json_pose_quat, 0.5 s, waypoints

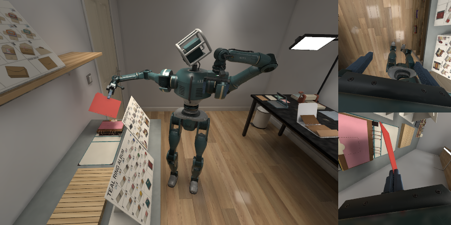R 191 -677 1109, 86 15 -49, 35 53 77, 0. L 312 163 1317, 0 0 -100, 0 -100 0, 110. Base. Camera 1178 139 1649, -84 -24 -50, -28 96 2
{"right": {"position": [0.191, -0.677, 1.109], "rotation": [0.406, 0.382, 0.774, 0.300], "gripper": 0.000}, "left": {"position": [0.312, 0.163, 1.317], "rotation": [0.001, 1.000, 0.001, 0.000], "gripper": 0.110}, "base": [0.000, 0.000, 0.000]}

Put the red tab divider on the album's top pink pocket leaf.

{"right": {"position": [0.176, -0.677, 0.993], "rotation": [0.346, 0.458, 0.695, 0.434]}, "left": {"position": [0.313, 0.163, 1.317]}}
